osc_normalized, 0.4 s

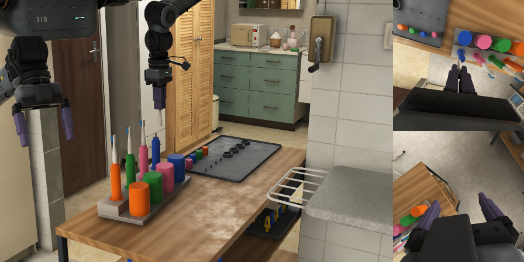R 507 -302 293, 44 -10 -89, -15 -99 3, 94. L 350 177 261, 0 0 -100, 38 -93 0, 10. Camera 1459 -793 619, -67 69 -29, 72 70 1

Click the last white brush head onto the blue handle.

[0.000, 0.000, 0.000, 0.000, 0.000, 0.000, -1.00, -0.014, -0.096, 0.022, 0.001, -0.001, 0.008, 1.00]
